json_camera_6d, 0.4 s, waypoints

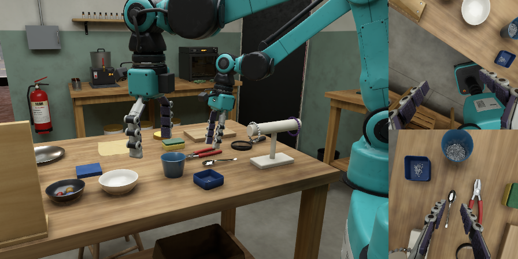R 63 37 1001, -18 96 21, -42 -27 87, 39. L -86 36 618, 0 96 29, 36 -27 89, 116. Camera 1295, 0 -96 -29
{"right": {"position": [0.063, 0.037, 1.001], "rotation": [-0.889, -0.064, -0.453, -0.422, -0.267, 0.866], "gripper": 0.039}, "left": {"position": [-0.086, 0.036, 0.618], "rotation": [-0.933, -0.104, 0.343, 0.359, -0.273, 0.892], "gripper": 0.116}}

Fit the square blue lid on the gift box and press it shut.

{"right": {"position": [-0.073, 0.032, 0.976], "rotation": [-0.872, -0.150, -0.466, -0.417, -0.272, 0.867], "gripper": 0.055}, "left": {"position": [-0.087, 0.036, 0.619], "rotation": [-0.933, -0.105, 0.343, 0.359, -0.274, 0.892], "gripper": 0.116}}
